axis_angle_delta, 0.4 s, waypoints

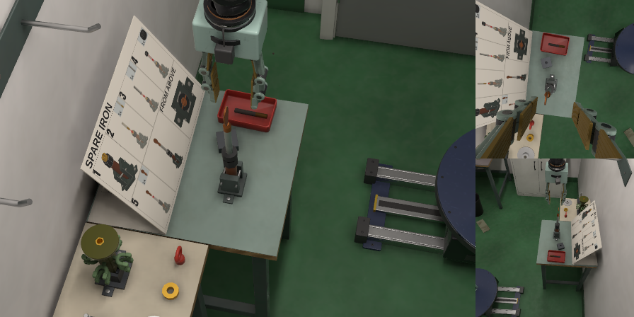R 756 390 387, 1 1 -100, -100 1 -1, 70. Camera 502 1275 1675, 14 -49 -86, -98 -21 -4

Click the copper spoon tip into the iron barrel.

position: -8.5 0.0 0.8; rotation: -0.43 0.90 0.09 0.4
